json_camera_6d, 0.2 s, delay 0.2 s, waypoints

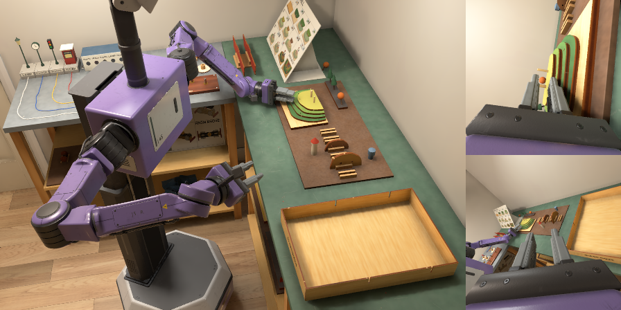R 49 44 1202, 65 -28 71, 62 74 -28, 30. L 241 -242 1946, 91 23 -34, 5 74 66, 19. Base. Camera 2053, -6 -74 -67
{"right": {"position": [0.049, 0.044, 1.202], "rotation": [0.446, -0.615, -0.651, 0.615, 0.739, -0.276], "gripper": 0.030}, "left": {"position": [0.241, -0.242, 1.946], "rotation": [-0.406, 0.625, -0.667, 0.054, 0.745, 0.665], "gripper": 0.019}, "base": [0.000, 0.000, 0.000]}

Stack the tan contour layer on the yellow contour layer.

{"right": {"position": [0.050, 0.044, 1.202], "rotation": [0.449, -0.616, -0.648, 0.613, 0.740, -0.278], "gripper": 0.030}, "left": {"position": [0.243, -0.265, 1.919], "rotation": [-0.234, 0.452, -0.861, -0.075, 0.874, 0.479], "gripper": 0.019}, "base": [0.000, 0.000, 0.000]}
